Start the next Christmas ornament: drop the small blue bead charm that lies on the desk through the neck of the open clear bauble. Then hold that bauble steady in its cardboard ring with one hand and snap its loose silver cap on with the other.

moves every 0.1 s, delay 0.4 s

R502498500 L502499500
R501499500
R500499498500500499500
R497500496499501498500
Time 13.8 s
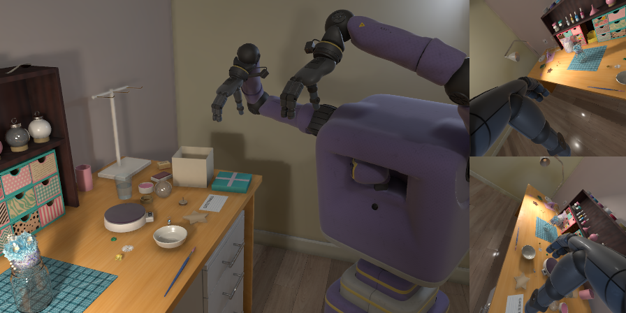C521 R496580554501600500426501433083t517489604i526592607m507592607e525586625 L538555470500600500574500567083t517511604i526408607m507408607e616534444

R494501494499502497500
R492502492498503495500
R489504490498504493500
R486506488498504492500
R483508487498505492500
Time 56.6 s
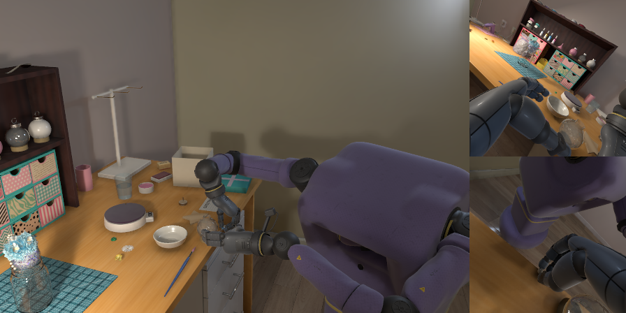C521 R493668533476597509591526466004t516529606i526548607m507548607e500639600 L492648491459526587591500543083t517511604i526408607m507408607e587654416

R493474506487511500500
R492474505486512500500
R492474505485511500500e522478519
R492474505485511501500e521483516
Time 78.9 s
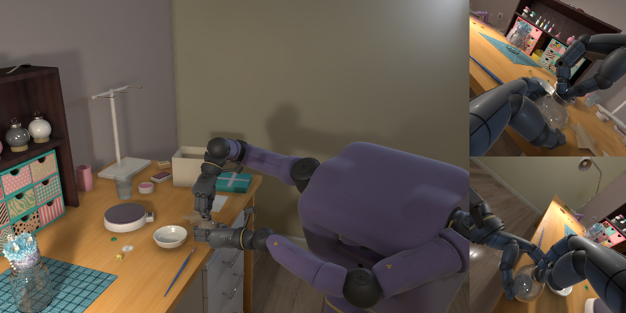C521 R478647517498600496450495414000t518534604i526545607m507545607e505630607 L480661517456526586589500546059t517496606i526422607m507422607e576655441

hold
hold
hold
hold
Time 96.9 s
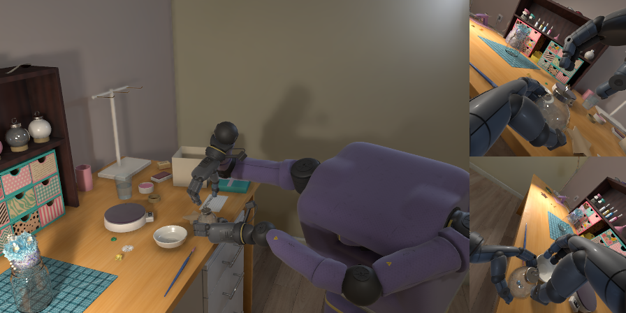C521 R479634517500600500426500433052t517506605i526574606m507574606e493638590 L480656516456526586589500546058t517497606i526423606m507423606e575652440

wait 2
R501502500t500506500i500495500m500495500
R501507499
R501512498i500495500m500495500
R501516498t499500500i500499500m500500501e506500510
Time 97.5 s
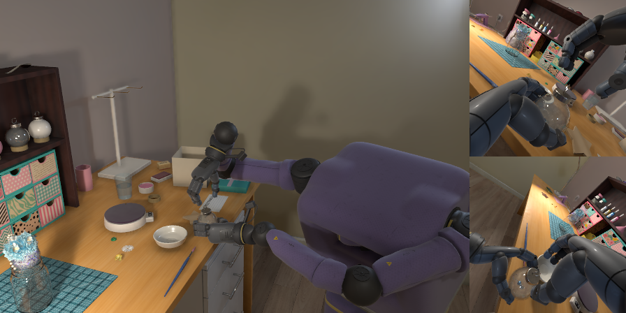C521 R478634517500600500426500433052t517506605i526574606m507574606e493638590 L480656516456526586589500546058t517497606i526423606m507423606e575652440

R500515499t500502500i500499500m500499500
R501512499t500503500i500498500m500498500
R501508499t500502500m500499500
R501505500t499500500i500499500
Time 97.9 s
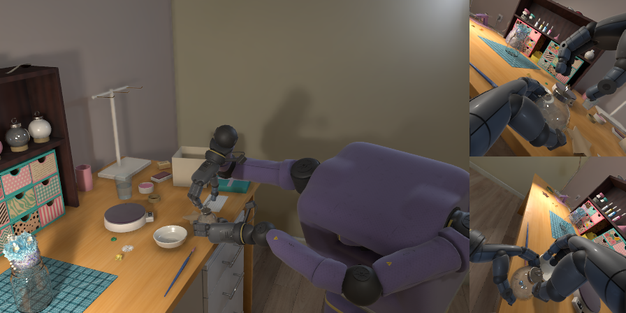C521 R478639516500600500426500433042t517511605i526569606m507569606e495638593 L480657516456526586589500546058t517497606i526423606m507423606e575652440

R501502500t500502500i500498500m500499500
Rt500499500i500499500m500500501
Rt500502500i500498500m500499500
Rt500501500i500499500
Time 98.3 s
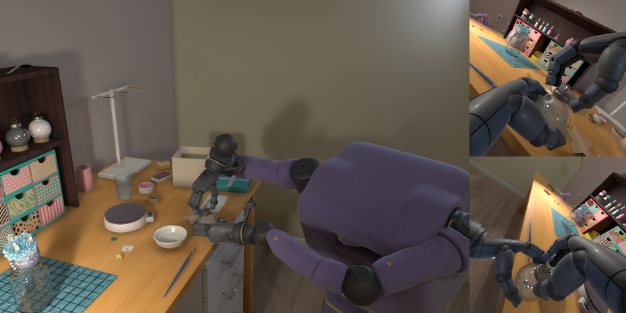C521 R478644516500600500426500433039t517513605i526567606m507567606e497638597 L480656516456526586589500546058t517497606i526423606m507423606e575652440

Rt500501500i500499500
Ri500501500
Ri500501500
hold
Rt500505500i500495500m500495500
hold
Rt500501500i500495500m500495500
Rt500498500i500495500m500495500 Lt499492500
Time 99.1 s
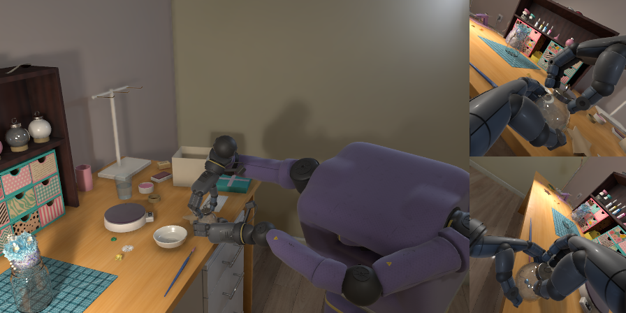C521 R478645516500600500426500433037t517514606i526567607m507567607e497638597 L480656516456526586589500546058t517497606i526423606m507423606e575652440

Ri500495500m500495500
Rt500499500i500495500m500495500
Ri500495500m500495500
Ri500499500m500495500
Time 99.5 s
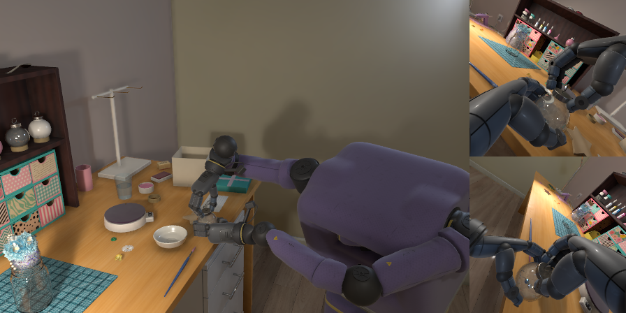C521 R478645516500600500426500433030t517516606i526561607m507561607e497638597 L480657516456526586589500546058t517497606i526423606m507423606e575652440

Rt500505499i500499499m500500499 Lt502491501
Rt500509499i500497498m500499499
Rt501513498i500494498m500497499
Ri500493498
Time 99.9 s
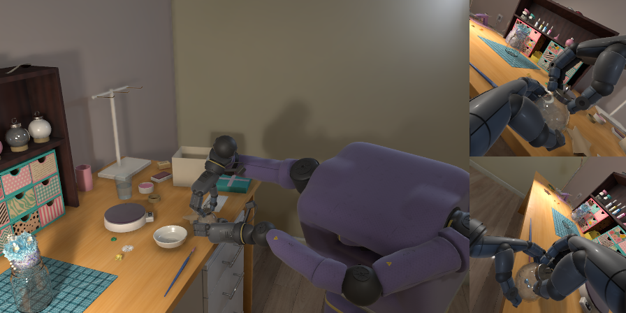C521 R478645516500600500426500433027t517513606i526556607m507556607e497638597 L480656516456526586589500546058t515497605i526423606m507423606e575652440

Ri500492498m500495499
hold
hold
hold
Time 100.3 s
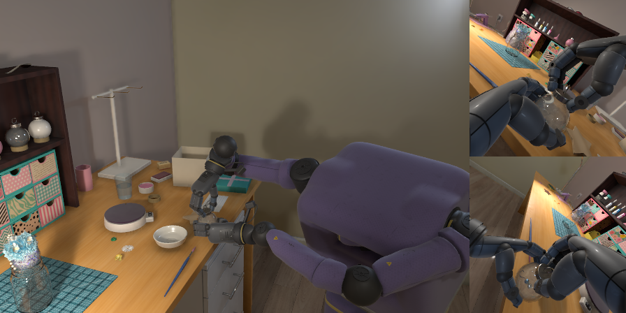C521 R478645516500600500426500433025t517516605i526556607m507556607e497638597 L480656516456526586589500546058t516497606i526423606m507423606e575652440

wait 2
Lt501496500i500503500m500501500
Lt499500500i500499500m500499500
Lt500502500i500498500m500498500
Lt500504500i500496500m500496500
Lt501509499i500488500m500489500
Lt500509499
Li500493500
hold
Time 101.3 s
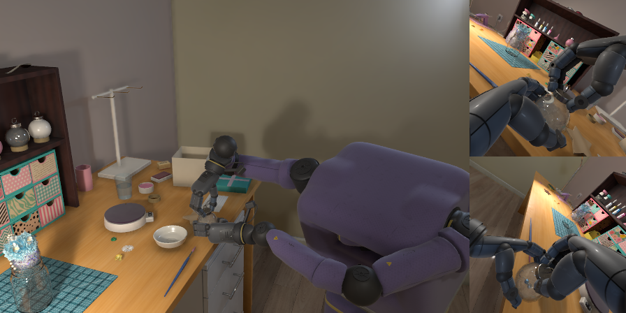C521 R478645516500600500426500433024t517516605i526556607m507556607e497638597 L480656516456526586589500546063t516500606i526421606m507421606e575652440

hold
hold
Lt501500500
hold
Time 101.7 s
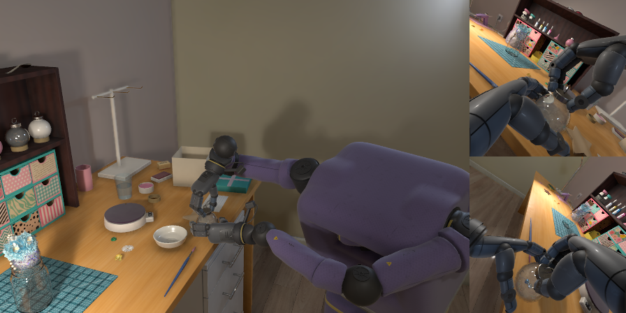C521 R478645516500600500426500433024t517516605i526556607m507556607e497638597 L480656516456526586589500546082t516509605i526411606m507411606e575652440

L502497498
L505494494
R502496501 L509490486
R502490501 L513485479
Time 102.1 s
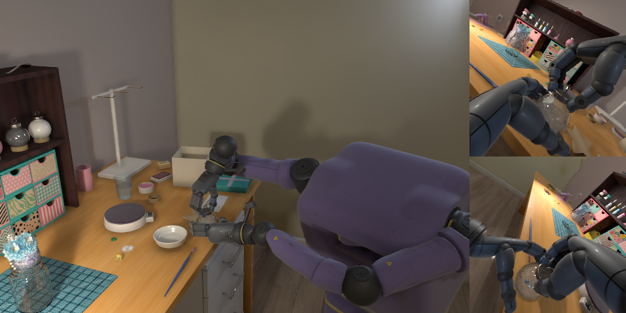C521 R478645516500600500426500433024t517516605i526556607m507556607e497638597 L480656516456526586589500546082t517509605i526411606m507411606e575652440

R497486506500503500500 L515481473e509488470
R489486515500507500500 L516480470e511485468
R481489526500512500500 L517480471e512485469
R475495534500516500500 L516480472e513486471
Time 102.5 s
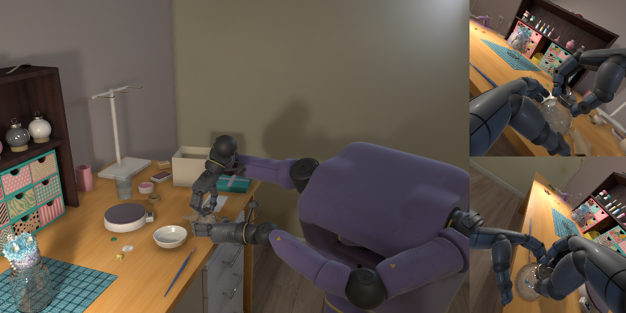C521 R478643516500600500426500433024t517516605i526556607m507556607e497638596 L483653510456526586589500546082t517509605i526411606m507411606e577650433

R472499537500518500500 L513484477e512488477
R471500539500518501500 L510488484e509491484
R471500538500518501500 L506493491e505495492
R471500539500518500500 L503496496e502498497
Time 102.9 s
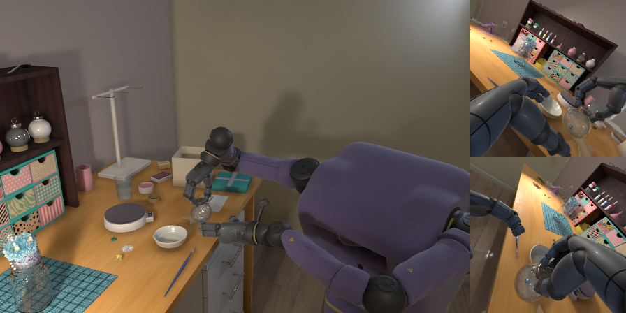C521 R470639526501600500416501446024t517516605i526556607m507556607e502633603 L489645498456526586589500546082t517509605i526411606m507411606e582644419

R471500538500518500500
R472499538500518500500
R472499537500518500500
R472499538501518500500
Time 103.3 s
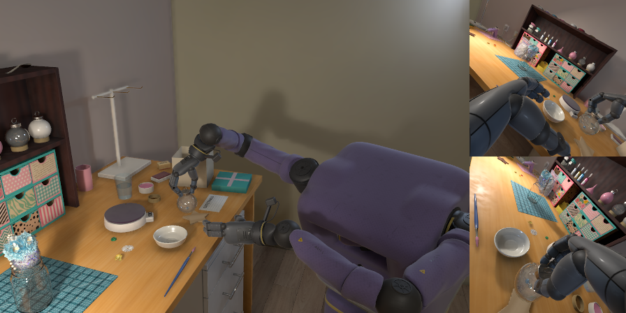C521 R456640543500600500404500471024t517516605i526556607m507556607e512623613 L492642493456526586589500546082t517509605i526411606m507411606e585641414

R472500538501518500500
R472500538500518501500
R472500537500518501500 L502499500
R472499537501518500500
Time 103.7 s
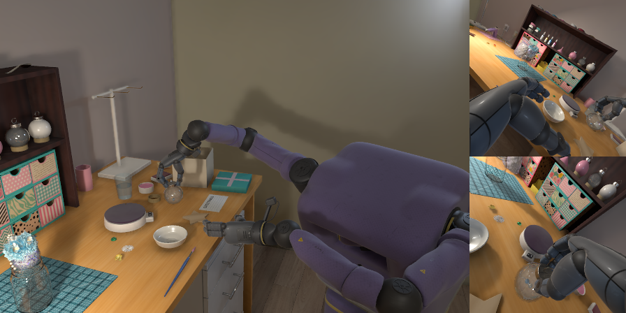C521 R443640560501600500400501499024t517516605i526556607m507556607e515620614 L492642493456526586589500546082t517509605i526411606m507411606e585641414

R476502533501516500500
R482509526501512500500
R490513516500508500500
R497515506
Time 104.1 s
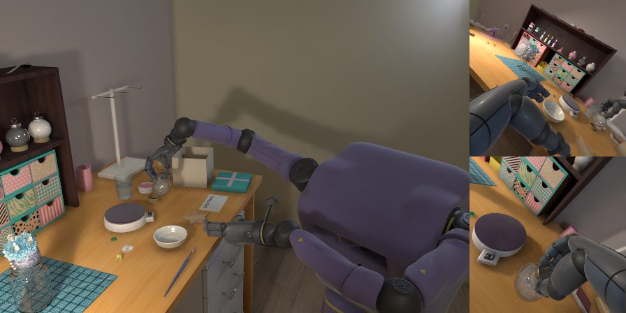C521 R430640577500600500404500526024t517516605i526556607m507556607e511623612 L492642493456526586589500546082t517509605i526411606m507411606e585641414

R502513502
R503509500
R502504499
hold
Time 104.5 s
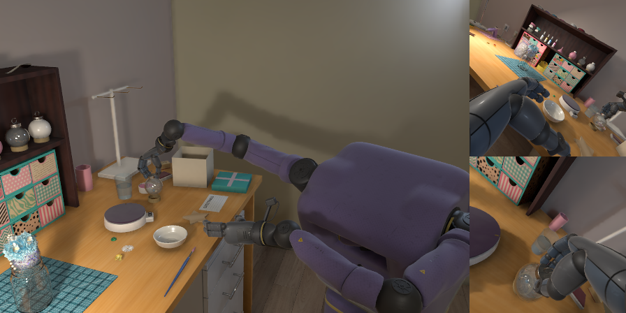C521 R424646585501600500408501539024t517516605i526556607m507556607e509625611 L492642493456526586589500546082t517509605i526411606m507411606e585641414

R502500500
hold
hold
hold
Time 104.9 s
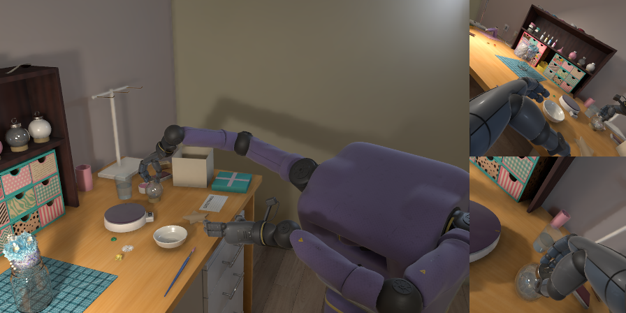C521 R424648584500600500408500539024t517516605i526556607m507556607e511623612 L492642493456526586589500546082t517509605i526411606m507411606e585641414

Rt500505499i500496498m500498499
Rt501500500i500499500m500499500
R501500499t500498500i500502500m500502500
Rt500496500i500505500m500505500
Rt500491500i500515500m500514500
Rt500484500i500522500m500521500
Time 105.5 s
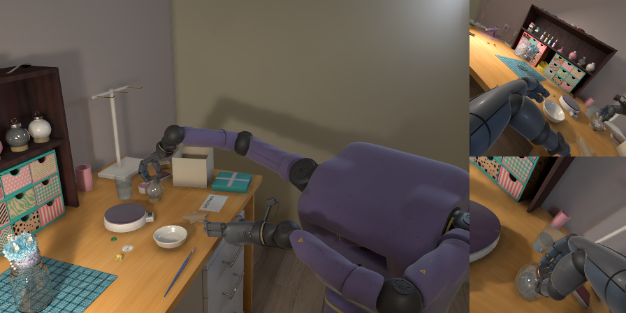C521 R424649585500600500408500539025t517515605i526556607m507556607e511623612 L492642493456526586589500546082t517509605i526411606m507411606e585641414

Rt500490500i500516500
Rt500496500m500509500
hold
hold
